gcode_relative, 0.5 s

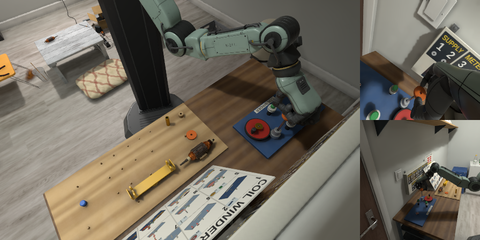R 644 422 147, 0 0 -100, 91 41 0, 19, tips 22 29 129, 23 82 131, 8 53 81, -13 50 72. Base. Camera 902 35 673, -54 9 -84, 23 97 -5

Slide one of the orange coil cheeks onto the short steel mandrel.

G91 G1 X0.3 Y0.0 Z-11.3 A0.0 B0.0 C0.0 S15.4
